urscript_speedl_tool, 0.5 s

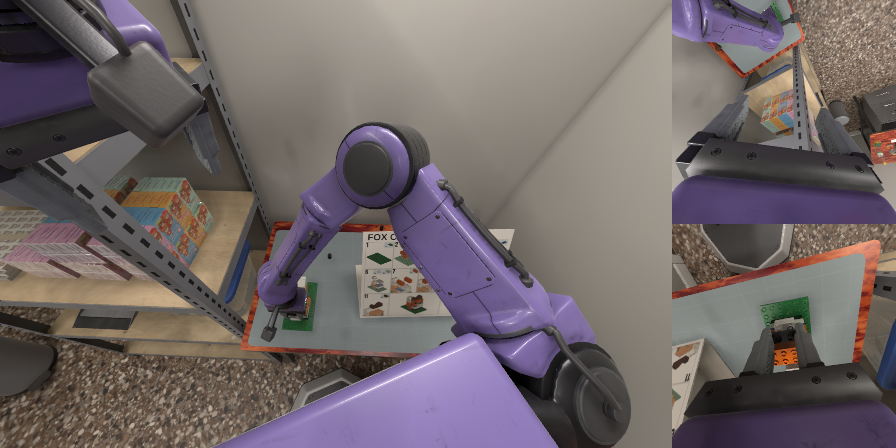R -120 655 204, 2 100 0, -100 2 7, 31. L -168 136 159, -22 96 20, -69 -1 -73, 94. Base. Camera 756, 0 78 63, 100 0 0

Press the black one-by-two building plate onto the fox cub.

speedl(in_tool([0.000, 0.002, 0.005, 0.00, 0.00, 0.00]), a=5) # right
rq_move(255) # right
speedl(in_tool([0.000, 0.000, 0.000, 0.00, 0.00, 0.00]), a=5) # left
rq_move(0) # left
set_base([0.000, 0.000, 0.000])
